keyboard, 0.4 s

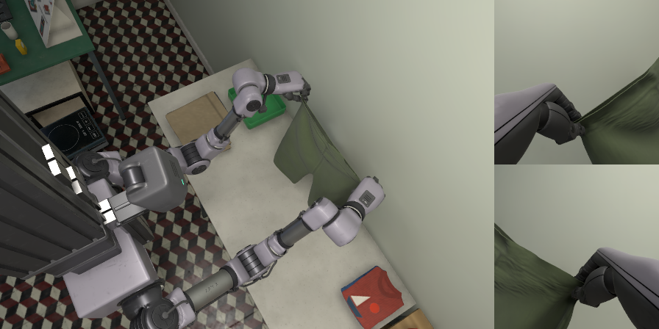R 417 1066 374, 33 83 45, 59 -56 59, 0, tips 10 43 124, 21 50 126, 5 54 127, -11 47 121, -28 48 109. L 248 1067 673, 56 83 5, -80 56 -21, 0, tips 15 -38 125, 21 -51 126, 5 -51 127, -11 -47 122, -28 -48 109. Base. Camera 1641, 5 93 37, 100 -6 0

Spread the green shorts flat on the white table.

R> d56 f48 w31 L> d56 f48 w31
